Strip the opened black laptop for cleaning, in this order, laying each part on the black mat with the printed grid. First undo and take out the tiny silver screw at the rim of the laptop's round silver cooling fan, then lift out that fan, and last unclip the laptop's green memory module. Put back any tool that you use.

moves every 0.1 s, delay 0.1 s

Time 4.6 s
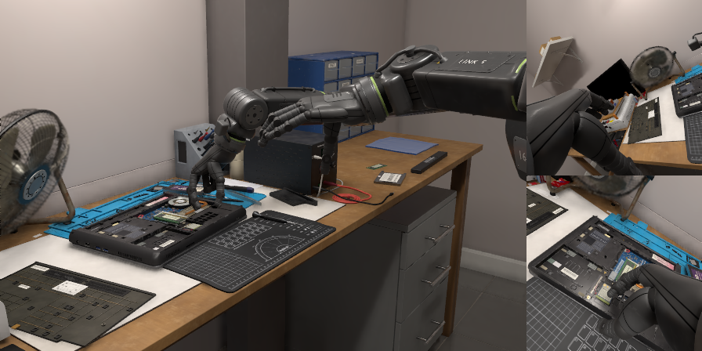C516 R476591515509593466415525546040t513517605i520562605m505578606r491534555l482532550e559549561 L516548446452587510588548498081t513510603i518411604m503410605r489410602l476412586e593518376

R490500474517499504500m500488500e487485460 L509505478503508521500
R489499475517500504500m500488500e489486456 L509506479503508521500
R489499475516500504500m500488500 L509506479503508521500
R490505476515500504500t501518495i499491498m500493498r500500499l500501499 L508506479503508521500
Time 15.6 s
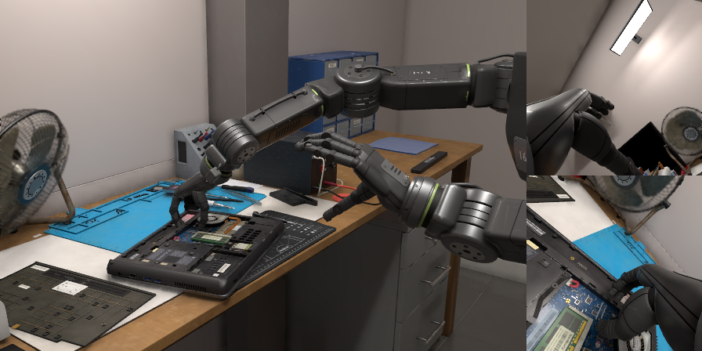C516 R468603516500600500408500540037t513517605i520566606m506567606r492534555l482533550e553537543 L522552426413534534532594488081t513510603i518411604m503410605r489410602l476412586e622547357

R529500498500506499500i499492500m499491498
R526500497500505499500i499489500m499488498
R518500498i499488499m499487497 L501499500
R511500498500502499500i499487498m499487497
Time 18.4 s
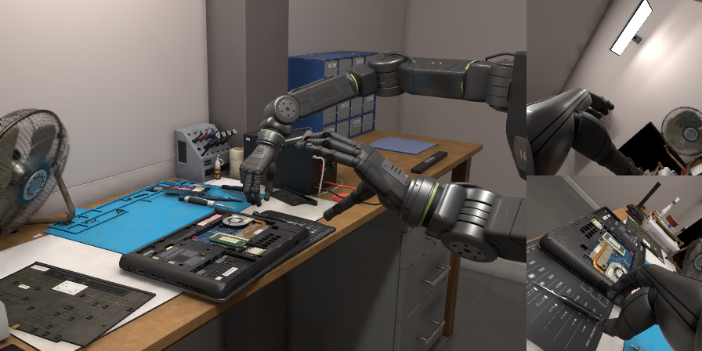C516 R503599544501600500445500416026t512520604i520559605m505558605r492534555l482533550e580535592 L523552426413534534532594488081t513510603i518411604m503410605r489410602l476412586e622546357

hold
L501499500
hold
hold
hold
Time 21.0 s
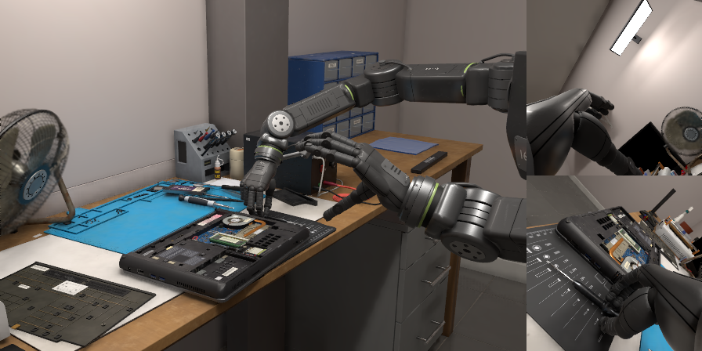C516 R503607544501600499452500412021t512521604i520555605m505554605r492534555l482533550e577540590 L523552426413534534532594488081t513510603i518411604m503410605r489410602l476412586e622546357

Rt500505500i500495500m500495500
Rt500506500i500495500m500495500
Rt500507500i500495500m500495500
Rt500508499i500495500m500495500
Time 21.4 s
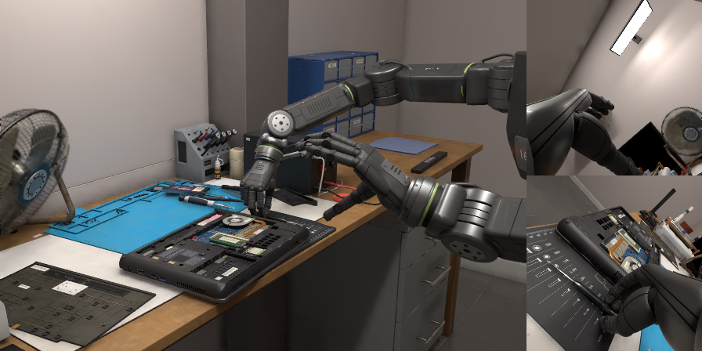C516 R503607544501600499452500412014t512522605i520549605m505548605r492534555l482533550e577540590 L523552426413534534532594488081t513510603i518411604m503410605r489410602l476412586e622546357

Rt500510499i500495500m500495500
Rt500511499i500495500m500496500
hold
Rt501510497i499497498m500498498
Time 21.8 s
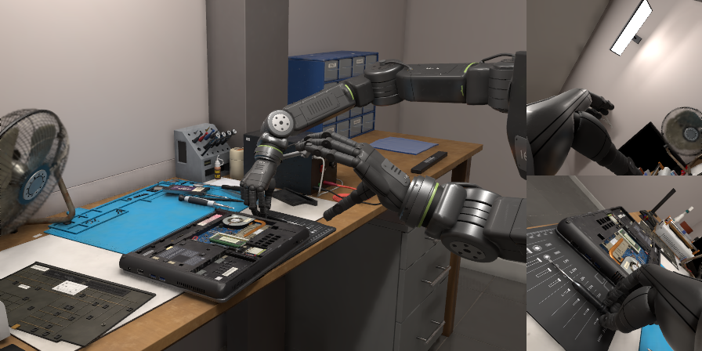C516 R503607544501600500452500412008t512523606i520545606m505544606r492534555l482533550e577540590 L523552426413534534532594488081t513510603i518411604m503410605r489410602l476412586e622546357

Rt501516495i498495497m500495497r500500499l500501499
Rt502521492i498493496m499493495r500500497l501500498
Rm499494497
Rt502521493m499494497l501500498
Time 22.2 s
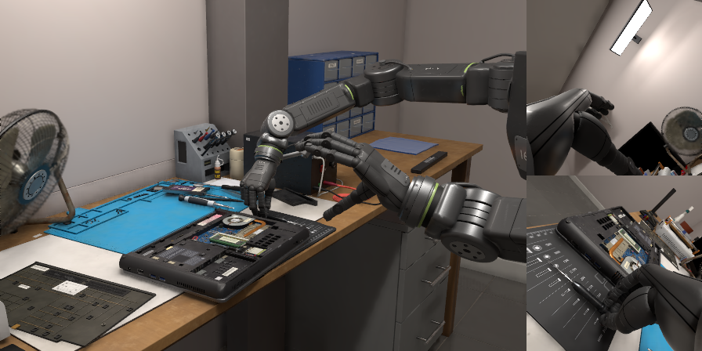C516 R503607544501600500452500412006t512525605i520543605m505543605r492534553l482533549e577540590 L523552426413534534532594488081t513510603i518411604m503410605r489410602l476412586e622546357

Rr500500498l501500498
Ri498493498m500493497r500500498
Rr500500498l500500498
hold
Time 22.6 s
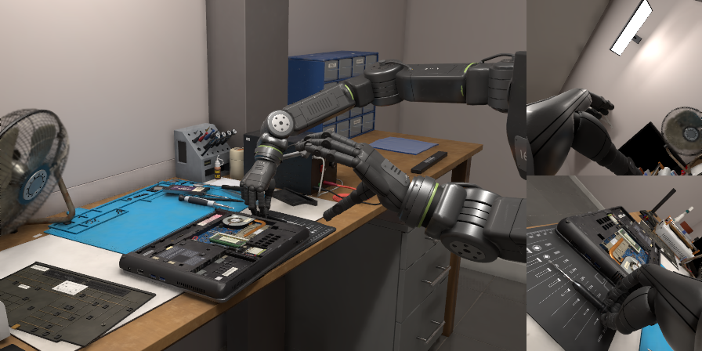C516 R503607544501600499452500412006t512525605i520544605m505543605r492534551l483533546e577540590 L523552426413534534532594488081t513510603i518411604m503410605r489410602l476412586e622546357

Ri498492497r500500498l500500498
hold
Lr500501500
Rr499501498l500501499 Li501500500m501500500r500517501l501507503
Li502500500r501544489l503531505
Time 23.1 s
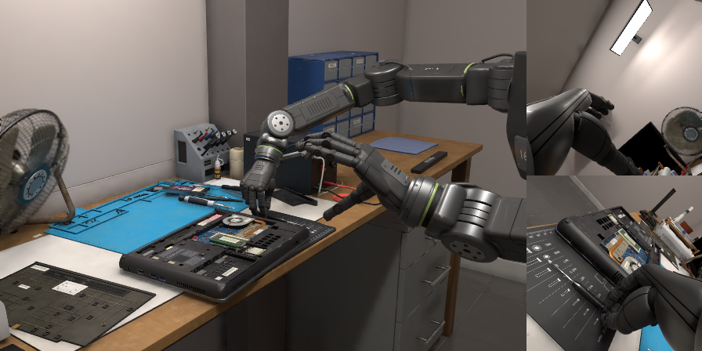C516 R503607544501600499452500412006t512525605i520544606m505543605r492534549l483533544e577540590 L523552426413534534532594488081t513510603i518411604m503410605r489411602l476412586e622546357

Lm502500500r502553464l506551489
Lr502538455l505546465
Lr501514465l505524460
Ll501504475
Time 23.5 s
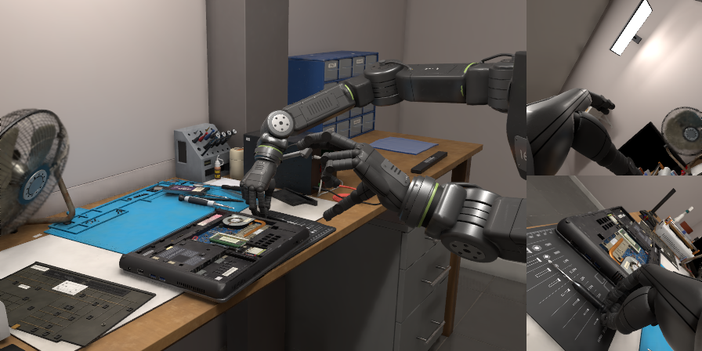C516 R503607544501600499452500412006t512525605i520544606m505543605r491535548l482534544e577540590 L523552426413534534532594488081t513510603i520411604m505410605r491467565l483467567e622546357

Rr500501499l500501499 Ll500499491
R501501499 Lt500498501i500505501m500503500r500499498l500500497
R502497498 Lt500492501i500511501m500508500
R502490498 Lt500489501i500514501m500512500
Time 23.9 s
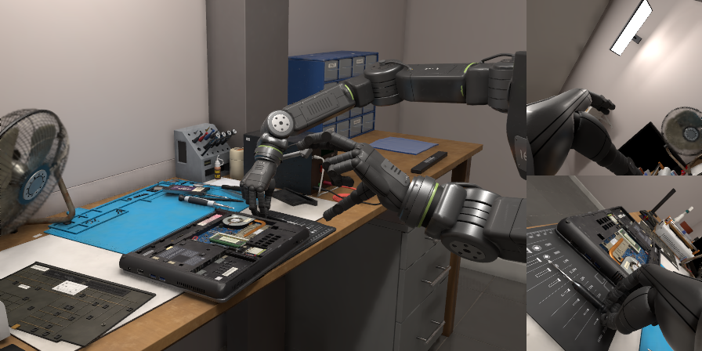C516 R503607544501600499452500412006t512525605i520544606m505543605r491535547l482535543e577540590 L523552426413534534532594488081t513510604i520414605m505412605r491466556l482467550e622546357

R502473497500502499500 Lt500488501i500512500m500512500
R502457494500505499500e504480505 Lt500488500i500511500m500512500
R502452486500515500500e506475505 Lt500488500i500511500m500512500
R502457477500525500500e506471504 Lt500489500i500511500m500512500
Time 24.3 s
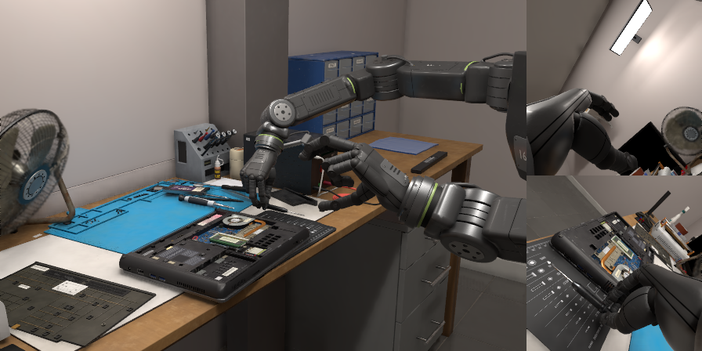C516 R503599542502600499449500414005t512526605i520544606m505543606r492536547l482535543e578537591 L522552426413534534532594488054t513495605i520430605m505427605r491466555l482468550e622546357

R502464470500533500500 Lt500489500i500505500m500511500
R502468467500536500500 L500500503t500496500i500505500m500505500
R502469465500538500500 L497503519500500502500t500497500m500504500
R502470465500538500500 L494507539501500503500t500500499i500501500m500501500
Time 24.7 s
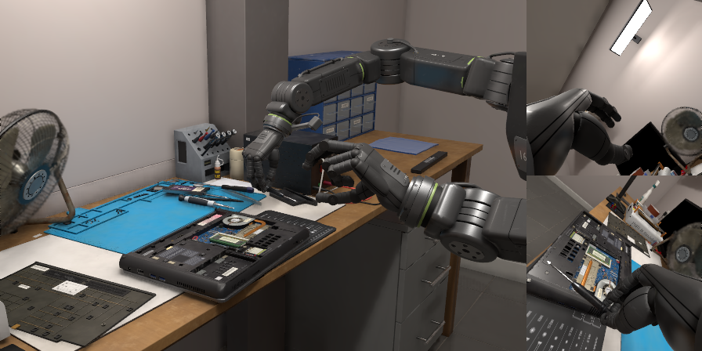C516 R504587533502600500422501437005t512526605i520544606m505543606r492536547l482535543e580528592 L522552427412534534532594488034t513485605i520438606m505438605r491466555l482468550e622547357

R502471466500539500500 L491511554501500504500t501488498i500506499m500507499r500500499l500500499
R501471467500539501500 L490512561501500504500t500498500i501500500m500501500r500500501l500499500e451522532
R501471466500539501500 L490512563502500504500t500491499i500505499m500504499r500500499e451521536
R502471466500538501500t502519494i498491496m500492495r500501500 L491512563502500504500t499503501i500497500m500497500r500500501l500500501e453521540
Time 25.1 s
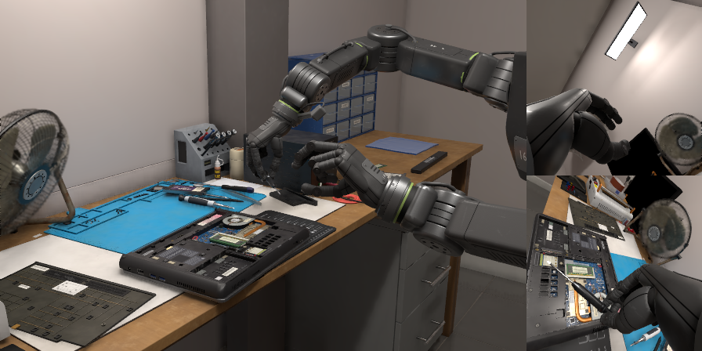C516 R504577522502600500403502476005t512526605i520544606m505543606r492536547l482535543e575520586 L518555444411530535528595489024t513479604i520442605m505442605r491466555l482467550e609553364

R502471465500538501500 L491512561502500504500i500498500e457523544
R502472467500537500500e477470451 L491512561501500504500e461523547
R502476471500532500500e483468451 L491511562501500504500e464522551
R503481477501525500500e489470457 L490511563502500504500t500501500e467521554
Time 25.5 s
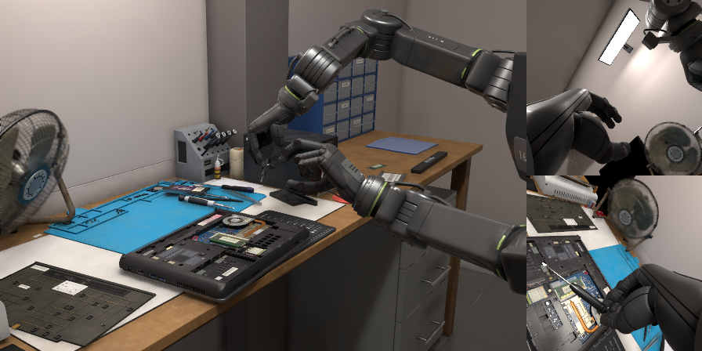C516 R505568511501600499402501519005t512526605i520543605m507543605r492536547l482535543e568512573 L514560464410525535523597491028t512481605i520440605m505440605r491466556l482467550e594560377

R502488487501516500500e494480471 L490511562l501500500e471519556
R502493494 L490509560501500503500e476516555
L492506549e482510545
L495504536
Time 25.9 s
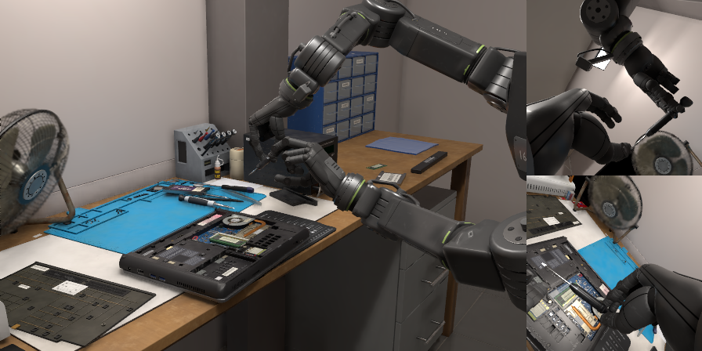C516 R505564506501600500407501536005t512525605i520543605m507543605r492536547l482535543e566504562 L510563485409521536519598493029t512481605i520440605m505440605r492466556l482467550e584566395

L497501520
hold
hold
Rt503519494i498493497m497491495
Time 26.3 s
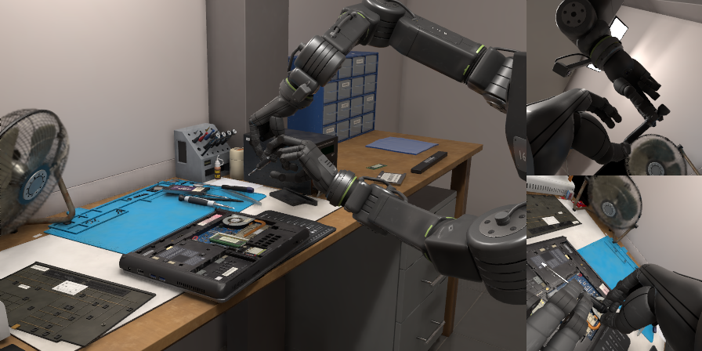C516 R505564506501600500407501537005t512525605i520543605m507543605r492536547l482535543e566503562 L509564492409520536519598492029t512481605i520440605m505440605r492466556l482467550e580568404

hold
hold
hold
Ri498491496m501493496
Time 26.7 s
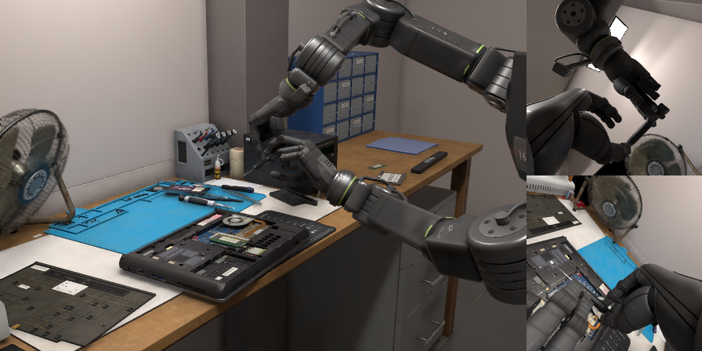C516 R505564506501600500407501536005t512526605i520544606m503543605r492536547l482535543e566503562 L509564492409520536519598492029t512481605i520440605m505440605r492466556l482467550e580568404

L502500498
hold
hold
L501499499
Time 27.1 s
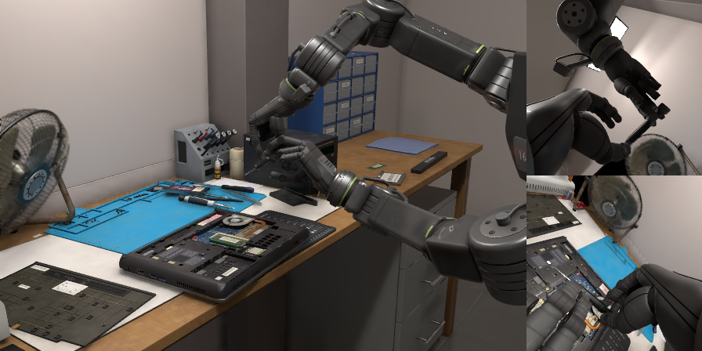C516 R505564506501600500407501536005t513526605i520544605m505543605r492536547l482535543e566503562 L509564491409520536519598492029t512481605i520440605m505440605r492466556l482467550e581568404

L501499499
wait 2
L494503504504502498500t500495500i500504500m500504500
L487506509507504497500
L484506510507504497500i500504500m500504500
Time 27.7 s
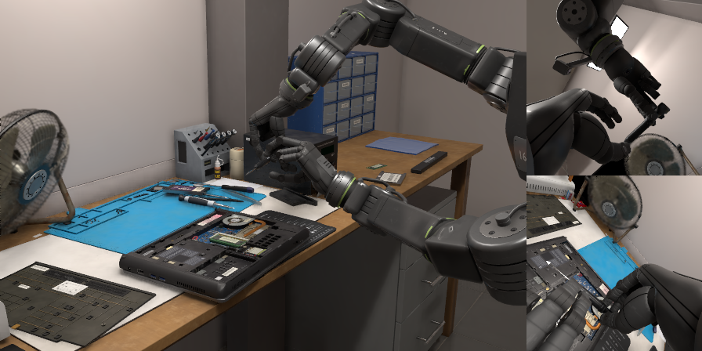C516 R505564506501600500407501536005t513526605i520544605m505543605r492536547l482535543e566503562 L508565492409521537520598494025t512479605i520442605m505441605r492466556l482467550e581568404

L487504509t501490497i499505499m500504499r500500499l500500499
L492502504t500499500i500501500m500501500r500500499
Lt501490497i499505499m500504499
Lt500504501i500498501m500499501r500500501
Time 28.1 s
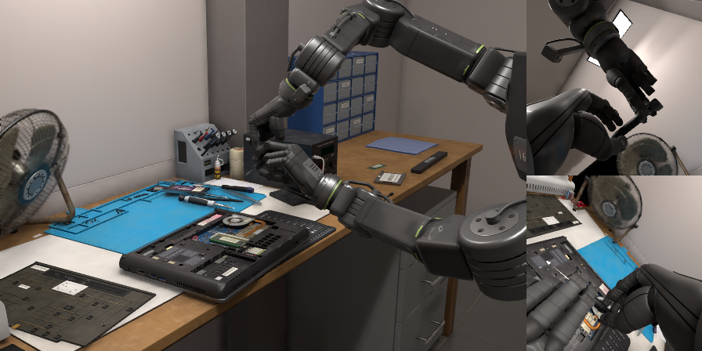C516 R505564506501600500407501536005t513526605i520544605m505543605r492536547l482535543e566503562 L503566495411520541522598498015t513473604i520446605m505445605r492466555l482467550e579569409

Li500499501m500499501r500500501l500500501
hold
hold
Lt500497501i500506500m500505500
